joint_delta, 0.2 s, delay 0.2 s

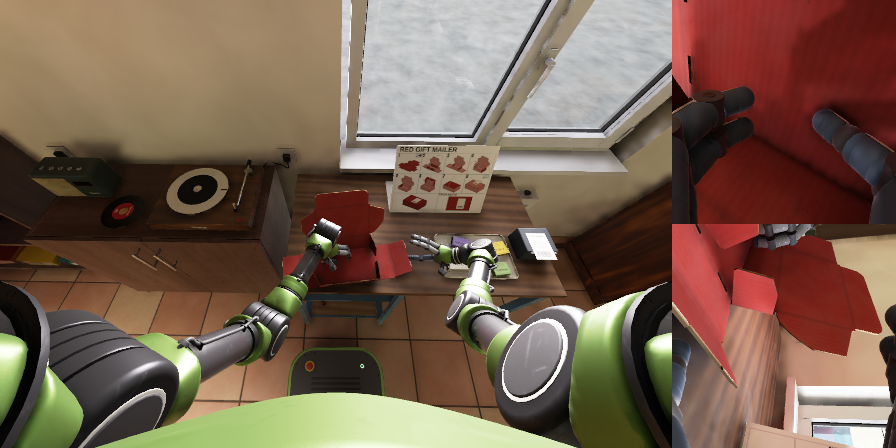R joints 36 20 48 41 -87 -120, 516 -290 100, 27 96 -10, 2 10 100, 126, tips 0 -75 145, 12 74 147, -12 74 147. L joints -25 13 70 -8 -90 -50, 507 -21 32, 13 -48 -87, -22 84 -49, 39, tips 0 28 145, 12 -28 147, -12 -28 147. Torso joints 714. Base. Head 0 58. Camera 98 -4 946, 53 0 -85, 0 -100 0

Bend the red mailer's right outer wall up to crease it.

R456402648551501593500t500500501i500499500m500500500 L504499480502521498531t500531501i500500500m500500500 T499 B500500500
